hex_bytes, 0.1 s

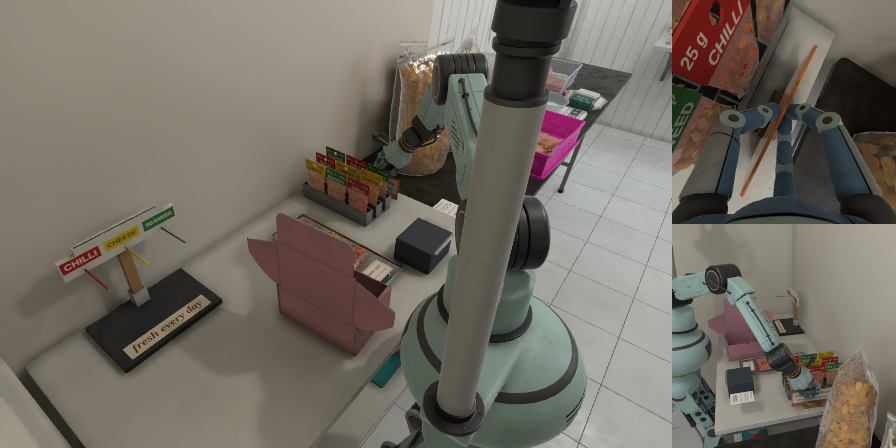R 146 767 1233, -50 82 29, 63 11 77, 5, tips 0 -14 147, 8 5 147, -7 5 148. Base. Camera 837, 1 62 78, 100 -1 0

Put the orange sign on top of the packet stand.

800800800800800800FFF8008347E67BA7DB7D88447D97D5800800800
